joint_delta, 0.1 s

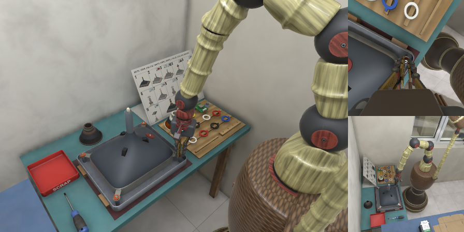R joints -3 14 47 104 0 14 72, 454 22 71, 1 0 -100, -93 -36 -1, 8. Torso joints 227. Base. Camera 81 609 834, 45 -63 -63, -79 -61 5

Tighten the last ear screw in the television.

R501506496495515506794492 B500500500
